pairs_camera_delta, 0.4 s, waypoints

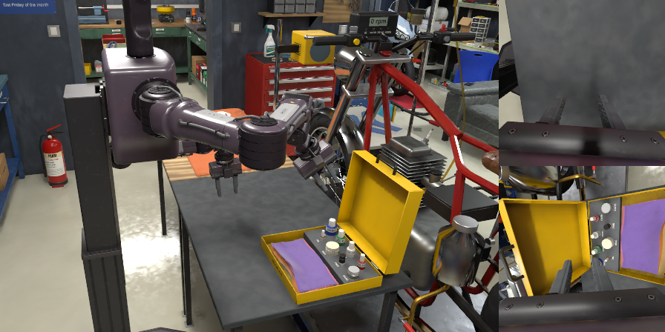R 232 48 1280, 52 69 51, -80 60 0, 30. L -81 94 1621, 6 90 44, 95 -18 24, 51. Base. Camera 897, 2 -91 -42

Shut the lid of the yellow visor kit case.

R: position x=+70 y=-80 z=+12 rotation rx=+2.9 ry=+3.1 rz=-7.8 grip=-4 | L: position x=-11 y=-13 z=+23 rotation rx=+0.2 ry=-0.1 rz=+0.0 | base forward=+0 left=+0 turn_left=+0.0
